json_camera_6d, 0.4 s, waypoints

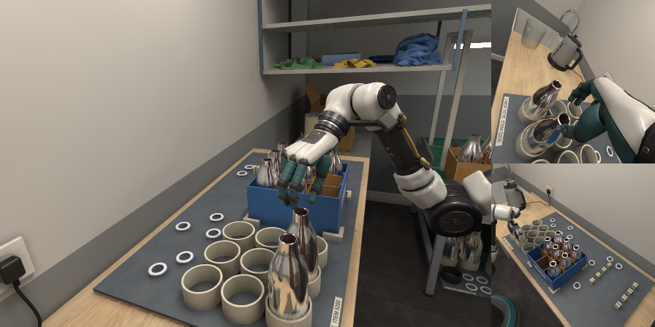R 110 69 575, -15 97 21, -79 1 -62, 45, tips 15 17 124, 24 77 126, 6 77 126, -10 40 66, -22 39 59. Base. Camera 1409, -5 -93 -36
{"arm": {"position": [0.110, 0.069, 0.575], "rotation": [0.599, 0.255, -0.759, -0.787, 0.013, -0.616], "gripper": 0.045, "thumb": [0.015, 0.017, 0.124], "index": [0.024, 0.077, 0.126], "middle": [0.006, 0.077, 0.126], "ring": [-0.010, 0.040, 0.066], "little": [-0.022, 0.039, 0.059]}, "base": [0.000, 0.000, 0.000]}

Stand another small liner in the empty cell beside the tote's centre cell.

{"arm": {"position": [0.112, 0.101, 0.589], "rotation": [0.601, 0.262, -0.755, -0.785, 0.015, -0.619], "gripper": 0.045, "thumb": [0.015, 0.017, 0.124], "index": [0.024, 0.077, 0.126], "middle": [0.006, 0.077, 0.126], "ring": [-0.010, 0.041, 0.065], "little": [-0.021, 0.039, 0.059]}, "base": [0.000, 0.000, 0.000]}
